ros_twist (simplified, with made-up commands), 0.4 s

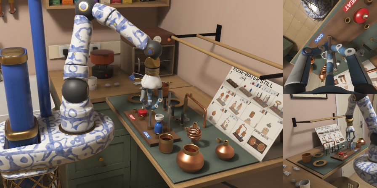R 367 -79 142, 0 1 -100, 96 29 0, 10, tips 0 -14 147, 11 6 147, -12 6 147. Base. Camera -116 -1215 708, 33 86 -38, 94 -35 3

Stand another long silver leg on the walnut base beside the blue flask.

twist: {linear: {x: 0.000, y: 0.000, z: 0.014}, angular: {x: 0.00, y: 0.00, z: 0.00}}
gripper: {position: 0.027}
thumb: {thumb_x: 0.000, thumb_y: -0.024, thumb_z: 0.000}
index: {index_x: 0.025, index_y: 0.013, index_z: 0.000}
middle: {middle_x: -0.022, middle_y: 0.013, middle_z: 0.000}
cmd_vel: {linear: {x: 0.000, y: 0.000}, angular: {z: 0.000}}
